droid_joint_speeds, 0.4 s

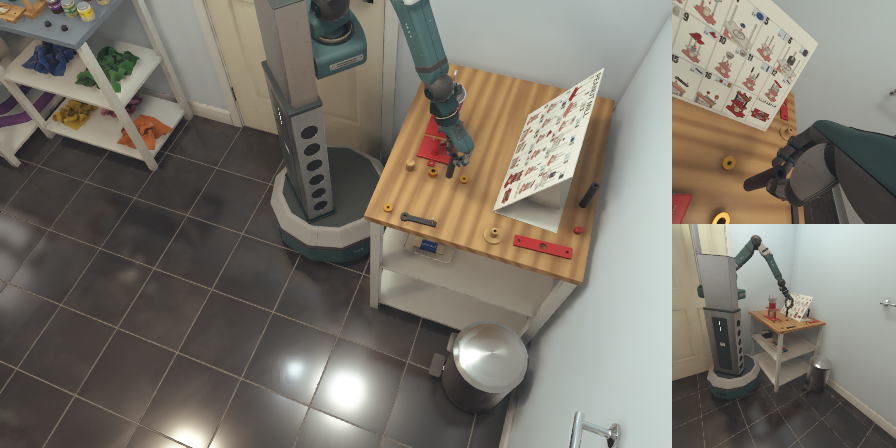R joints 74 34 113 4 0, 217 -508 922, -4 13 -99, 26 -95 -14, 14, tips 15 30 124, 24 59 125, 7 60 125. Torso joints 679. Base. Camera -406 -1247 2125, 16 49 -86, 92 -40 -6

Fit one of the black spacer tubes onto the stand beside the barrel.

[-0.06, -0.57, 0.12, 0.45, -0.01, 1.00, 0.001, 0.013, -0.008, -0.002, -0.007, -0.003, -0.002, -0.008, -0.003, 0.000, 0.000, 0.000, 0.000]
